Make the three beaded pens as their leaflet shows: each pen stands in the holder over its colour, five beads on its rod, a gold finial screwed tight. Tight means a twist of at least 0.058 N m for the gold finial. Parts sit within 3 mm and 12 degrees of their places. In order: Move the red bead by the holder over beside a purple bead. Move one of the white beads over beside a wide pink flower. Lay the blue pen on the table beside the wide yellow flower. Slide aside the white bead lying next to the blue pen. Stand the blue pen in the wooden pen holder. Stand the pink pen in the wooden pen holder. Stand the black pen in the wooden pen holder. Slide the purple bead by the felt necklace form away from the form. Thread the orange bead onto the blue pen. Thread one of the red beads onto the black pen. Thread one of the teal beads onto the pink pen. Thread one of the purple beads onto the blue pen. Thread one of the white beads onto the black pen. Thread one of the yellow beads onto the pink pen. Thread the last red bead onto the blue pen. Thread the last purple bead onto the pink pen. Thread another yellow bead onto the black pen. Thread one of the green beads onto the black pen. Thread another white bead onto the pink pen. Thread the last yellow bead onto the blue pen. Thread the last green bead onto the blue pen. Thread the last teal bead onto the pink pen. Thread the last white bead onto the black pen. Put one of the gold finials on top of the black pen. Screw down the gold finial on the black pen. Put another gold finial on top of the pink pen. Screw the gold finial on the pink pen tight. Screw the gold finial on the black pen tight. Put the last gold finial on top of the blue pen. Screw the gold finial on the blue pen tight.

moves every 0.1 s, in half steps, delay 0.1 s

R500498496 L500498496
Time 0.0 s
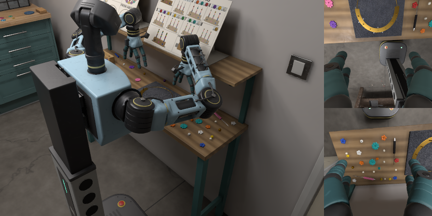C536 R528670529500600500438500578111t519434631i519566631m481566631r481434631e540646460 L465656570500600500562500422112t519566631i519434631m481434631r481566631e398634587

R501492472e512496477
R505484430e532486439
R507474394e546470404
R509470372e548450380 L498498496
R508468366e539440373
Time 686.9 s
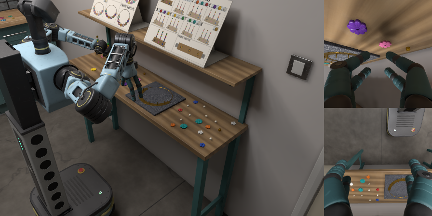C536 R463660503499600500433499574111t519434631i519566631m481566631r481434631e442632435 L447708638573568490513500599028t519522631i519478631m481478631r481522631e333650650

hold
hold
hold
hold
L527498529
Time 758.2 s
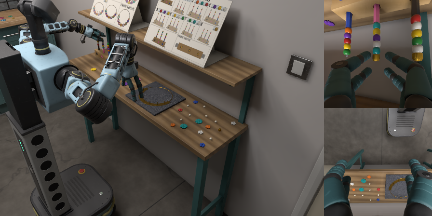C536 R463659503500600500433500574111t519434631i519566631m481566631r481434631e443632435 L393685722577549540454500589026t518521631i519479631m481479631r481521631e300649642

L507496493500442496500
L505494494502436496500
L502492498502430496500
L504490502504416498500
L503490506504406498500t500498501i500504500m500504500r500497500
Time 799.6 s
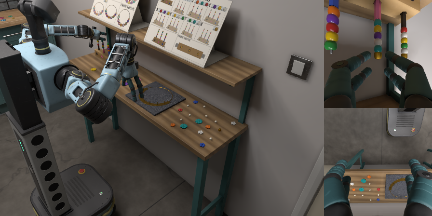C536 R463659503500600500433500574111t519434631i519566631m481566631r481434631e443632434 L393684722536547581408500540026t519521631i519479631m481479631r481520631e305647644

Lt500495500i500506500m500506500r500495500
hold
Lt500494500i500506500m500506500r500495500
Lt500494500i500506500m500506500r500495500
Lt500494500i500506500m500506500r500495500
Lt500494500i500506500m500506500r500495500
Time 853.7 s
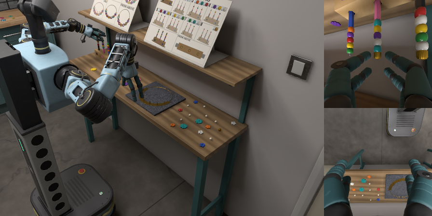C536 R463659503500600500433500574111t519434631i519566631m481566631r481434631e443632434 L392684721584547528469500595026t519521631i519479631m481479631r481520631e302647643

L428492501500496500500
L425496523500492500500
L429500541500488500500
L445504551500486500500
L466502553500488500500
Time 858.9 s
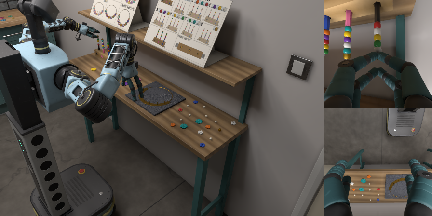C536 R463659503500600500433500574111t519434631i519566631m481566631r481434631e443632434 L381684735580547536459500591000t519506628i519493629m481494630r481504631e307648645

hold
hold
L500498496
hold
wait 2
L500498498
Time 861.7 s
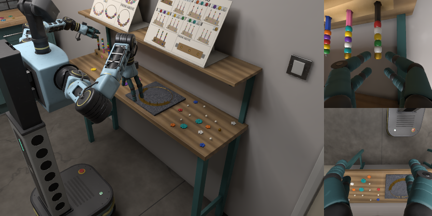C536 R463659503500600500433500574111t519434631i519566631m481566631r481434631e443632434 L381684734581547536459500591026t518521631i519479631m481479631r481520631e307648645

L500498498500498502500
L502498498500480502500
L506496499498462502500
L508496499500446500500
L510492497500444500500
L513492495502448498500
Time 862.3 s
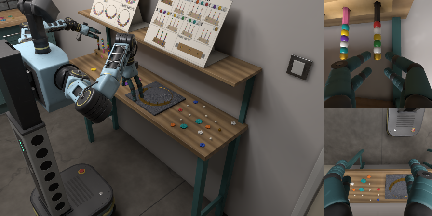C536 R463659503500600500433500574111t519434631i519566631m481566631r481434631e443632434 L382685735572549549444500583026t518521631i519479631m481479631r481521631e303646643

L511492495502452496500
L508494497502454496500
L504494500502454498500
L502492502502462498500
L500492502
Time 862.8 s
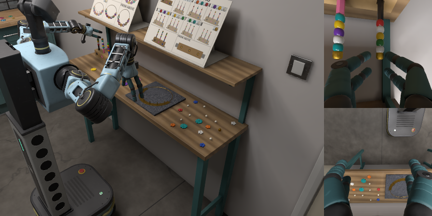C536 R463659503500600500433500574111t519434631i519566631m481566631r481434631e443632434 L383684735550548572418500557026t518521631i519479631m481479631r481521631e302643643

L500494500502488498500
hold
hold
hold
hold
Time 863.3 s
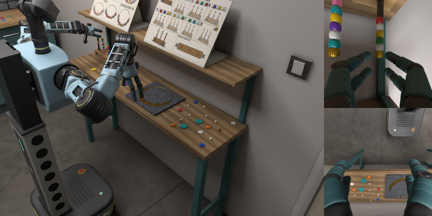C536 R463659503500600500433500574111t519434631i519566631m481566631r481434631e443632434 L383683736544547576413500550026t518521631i519479631m481479631r481521631e303643643

L496500500
L494502499
hold
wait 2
Lt500495500i500505500m500505500r500496500
hold
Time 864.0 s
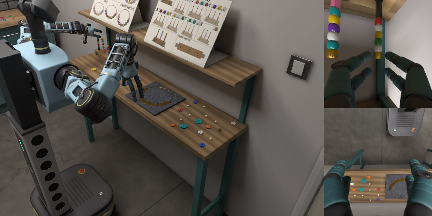C536 R463659503500600500433500574111t519434631i519566631m481566631r481434631e443632434 L383684736544547576413500550025t518521631i519479631m481479631r481521631e303643643

Lt500495500i500505500m500505500r500496500
Lt500495500i500505500m500505500r500496500
Lt500495500i500505500m500505500r500496500
Lt500495500i500505500m500505500r500496500
Lt500501500i500499500m500505500r500496500
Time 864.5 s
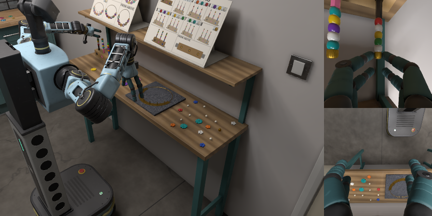C536 R463659503500600500433500574111t519434631i519566631m481566631r481434631e443632434 L383684736544547576413500550012t518513631i519486631m481486631r481515631e303643643

Lt500501500m500505500r500496501
Lm500505500r500496501
Li500501500m500505500r500495500
L498498498500506500500i500501500m500504500r500494500
L496498498500518500500t500495498i500508497m500506497r500493497
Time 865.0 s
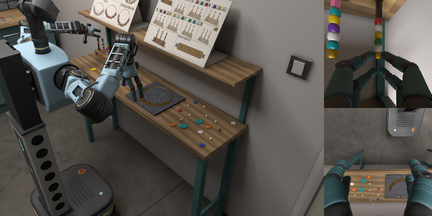C536 R463659503500600500433500574111t519434631i519566631m481566631r481434631e443632434 L383684736544547576413500550013t518514631i519485631m481493631r481509632e303643643

L494500495500528500500t500486494i500521490m500519489r500481489
L494498495500534500500t500478488i500531481m500530479r500470479
L492498497500536500500t500477487i500533479m500532476r500468476
L492498497500536498500t500478488m500531477r500469477
L494496497500536498500t500479489r500470478
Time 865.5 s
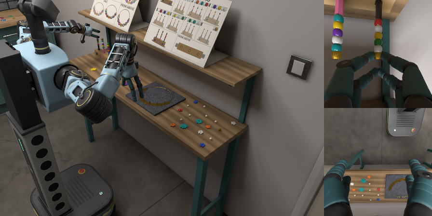C536 R463659503500600500433500574111t519434631i519566631m481566631r481434631e443632434 L382684735557548567424500564007t518511630i519488630m481496630r481505630e301643642

L496496498502536498500
L498496498502538500500
L498496498502538500500
L500496498500540498500
L498496500500538498500
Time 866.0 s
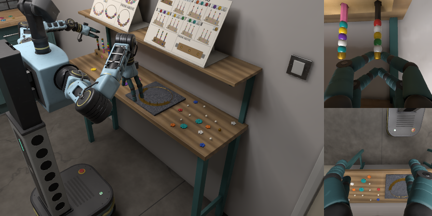C536 R463659503500600500433500574111t519434631i519566631m481566631r481434631e443632434 L382684735572548551442500582007t518510629i519488630m481496630r481505630e302645643

L500496498500532498500
L500496498502520498500
hold
hold
hold
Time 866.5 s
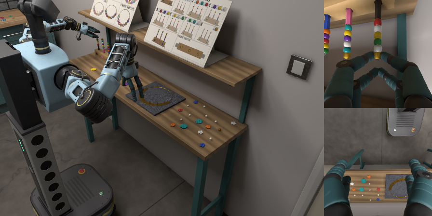C536 R463659503500600500433500574111t519434631i519566631m481566631r481434631e443632434 L382684735581547536459501591007t519510629i519488630m481496630r481505630e308647645

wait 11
Lt500483492i500529483m500527482r500473482
Lt500493497i500513494m500512494r500488494
Lt500501500i500499500m500499500r500501500
Lt500503500i500497500m500497500r500503500
Lt500504500i500496500m500496500r500504500
Lt500509500i500491500m500487500r500512500
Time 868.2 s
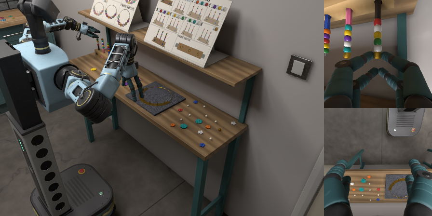C536 R463659503500600500433500574111t519434631i519566631m481566631r481434631e443632434 L382684735581547536459500591013t519514630i519485631m481493631r481509630e308647645

Lt500508501m500487500
Lt500504501i500497500r500509500
Lt500501501r500505500
Li500501500
hold
hold
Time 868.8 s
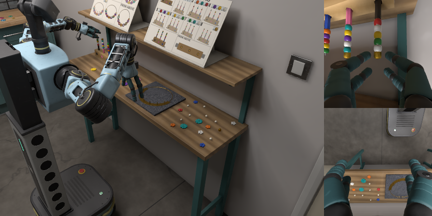C536 R463659503500600500433500574111t519434631i519566631m481566631r481434631e443632434 L382684735581547536459500591026t519521631i519479631m481480631r481521631e308647645

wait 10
L496498496500484502500
L495498493500470502500
L495498491500458500500
L495498491500454500500
L497498490500452498500
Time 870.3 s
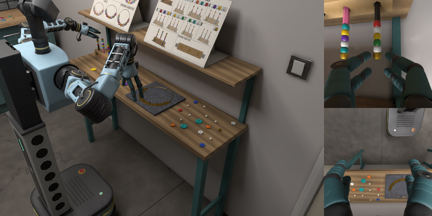C536 R463659503500600500433500574111t519434631i519566631m481566631r481434631e443632434 L381684735573548549445500583026t519521631i519479631m481480631r481521631e303646643

L499496490500452498500
L503496492500452498500
L504494496502450498500
L506494501502448498500
L504492504504446498500e523504512
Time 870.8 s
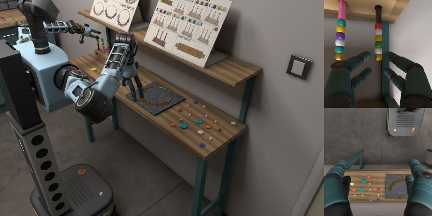C536 R463659503500600500433500574111t519434631i519566631m481566631r481434631e443632434 L381685734552549570420500560026t519521631i519479631m481480631r481521631e299644641

L504492504504448498500e530506517
L502494502502462498500
L500494502502478498500
hold
hold
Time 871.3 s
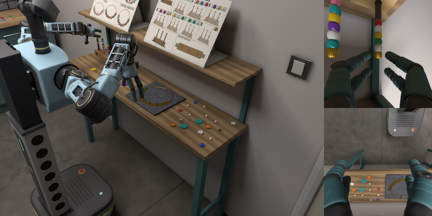C536 R463659503500600500433500574111t519434631i519566631m481566631r481434631e443632434 L381684735532547582407500536026t519521631i519479631m481480631r481521631e304644643

hold
hold
L500500500
hold
L500500500
hold
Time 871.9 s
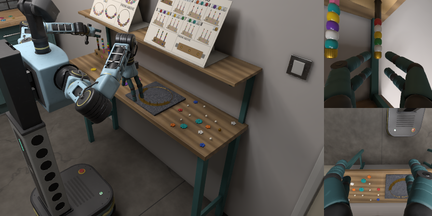C536 R463659503500600500433500574111t519434631i519566631m481566631r481434631e443632434 L381684735532547582407500536026t519521631i519479631m481480631r481521631e304644644

Lt500495500i500504500m500504500r500496500
hold
Lt500495500i500504500r500496500
Lt500495500i500504500m500504500r500496500
Lt500495500i500504500r500496500
Lt500495500i500504500m500504500r500496500
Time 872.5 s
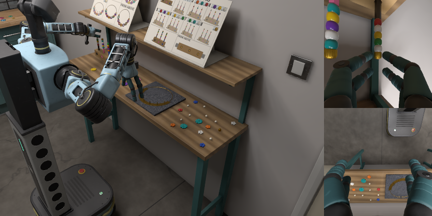C536 R463659503500600500433500574111t519434631i519566631m481566631r481434631e443632434 L381684735532547582407500536014t519514631i519484631m481484631r481516631e304644644

Lt500495500i500504500m500504500r500496500
Lt500500499i500499500r500496500
Lt500501500m500504501r500496501
Lr500496500
L498498498500502500500m500504500r500495500
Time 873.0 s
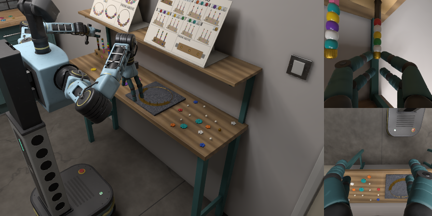C536 R463659503500600500433500574111t519434631i519566631m481566631r481434631e443632434 L381684735532547582407500536013t519512631i519484631m481489631r481510631e304644644

L498498498500510500500m500505500r500495500
L498498498500522500500t500495498i500506498m500506498r500495498
L498500498500530500500t500486493i500520491m500518490r500483490
L498498498500534500500t500478488i500532482m500529480r500471480
L498498498500534500500t500477487i500534479m500532477r500469477
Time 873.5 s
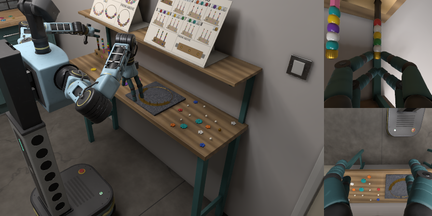C536 R463659503500600500433500574111t519434631i519566631m481566631r481434631e443632434 L382684735539547579410500544009t519510631i519485631m481494631r481505630e302645643

L498498498500534500500t500478488m500531478r500470478
L498498498500534500500
L496498498500536500500
L496498500500536500500
L496498500500534498500
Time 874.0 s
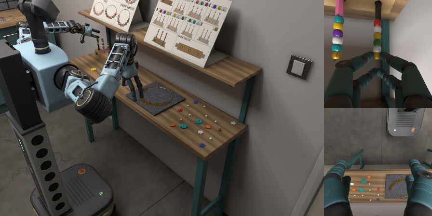C536 R463659503500600500433500574111t519434631i519566631m481566631r481434631e443632434 L382684735557548567424500565007t519509630i519486630m481495630r481505630e300645642

L498498500502534498500
L498496498502536498500
L500496498502536500500
L500496498500536500500
L500496498500536498500
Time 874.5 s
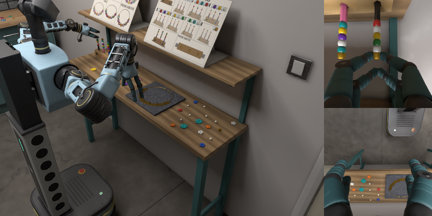C536 R463659503500600500433500574111t519434631i519566631m481566631r481434631e443632434 L382684735571548551442500581007t519509630i519486630m481495630r481505630e302646643

L500496498500536498500
L498496498502536498500
L500496496502534500500
L500496496502524500500t500480489i500534478
hold
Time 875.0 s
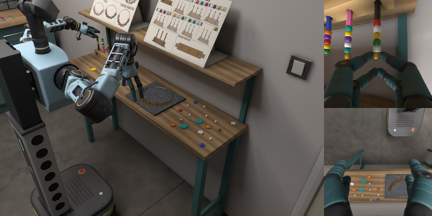C536 R463659503500600500433500574111t519434631i519566631m481566631r481434631e443632434 L382684735582547532464500593007t519509630i519486630m481495630r481505630e310649646

hold
hold
hold
L498498496
hold
hold
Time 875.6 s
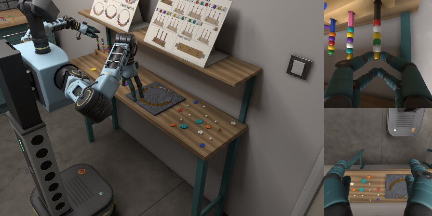C536 R463659503500600500433500574111t519434631i519566631m481566631r481434631e443632434 L382684735584547528469500595007t519509630i519486630m481495630r481505630e313649647

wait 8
Lt500488495i500522489m500520489r500481489
Lt500498499i500504498m500504498r500497498
Lt500502500i500498500m500498500r500502500
Lt500503500i500496500m500496500r500504500
Lt500507500i500492500m500489500r500511500
Lt500510500i500490500m500488500r500512500
